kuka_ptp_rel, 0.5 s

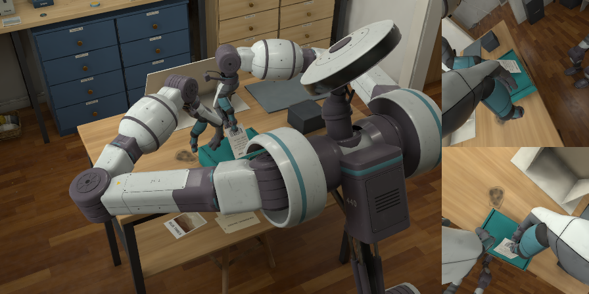R joints 106 25 -80 98 88 -99 69, 617 39 1011, -67 -4 -74, 74 5 -67, 0, tips 21 48 153, 30 64 154, 6 65 154. L joints 90 56 -62 120 91 -82 -25, 570 173 1009, -2 24 -97, -9 97 24, 52, tips 21 -22 153, 29 -94 155, 6 -94 154. Torso joints 464. Base. Camera -710 718 2101, 71 -34 -62, -45 -89 -2

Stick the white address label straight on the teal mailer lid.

R: PTP_REL {A1 -1.25, A2 -0.62, A3 -1.92, A4 -2.96, A5 -1.87, A6 2.51, A7 -2.40}
L: PTP_REL {A1 -0.03, A2 -2.98, A3 -0.93, A4 2.76, A5 -2.46, A6 -0.13, A7 4.95}
L: GRIP(52.5)
SET_torso({t1 -0.9})
